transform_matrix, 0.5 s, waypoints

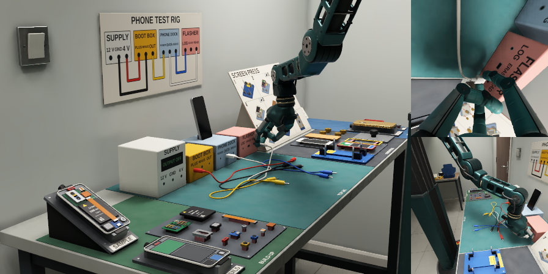R 501 -270 40, 56 2 -83, 83 4 56, 25, tips 0 29 105, 14 8 157, -15 8 157. Base. Camera -381 1265 454, 57 -79 -22, -81 -59 -1
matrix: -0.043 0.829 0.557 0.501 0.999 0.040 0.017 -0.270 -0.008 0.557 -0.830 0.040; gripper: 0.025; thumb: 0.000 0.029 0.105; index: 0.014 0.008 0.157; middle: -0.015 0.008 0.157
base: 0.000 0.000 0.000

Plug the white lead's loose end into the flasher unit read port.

matrix: -0.043 0.833 0.551 0.511 0.999 0.043 0.013 -0.269 -0.013 0.551 -0.834 0.040; gripper: 0.009; thumb: 0.000 0.029 0.106; index: -0.002 -0.001 0.149; middle: 0.000 0.000 0.150
